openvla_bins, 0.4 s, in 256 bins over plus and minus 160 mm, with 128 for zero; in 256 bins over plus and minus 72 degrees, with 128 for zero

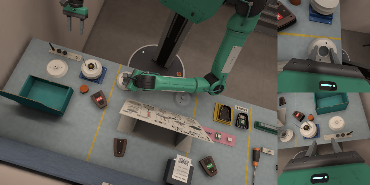R -327 -321 951, -21 79 58, -97 -26 -1, 51. L -73 -73 1054, -55 -11 83, 42 -89 15, 41. Base. Camera 1030, 11 -32 -94

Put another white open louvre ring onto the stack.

128 128 128 128 128 128 117 130 123 116 121 125 128 72 128 128 128
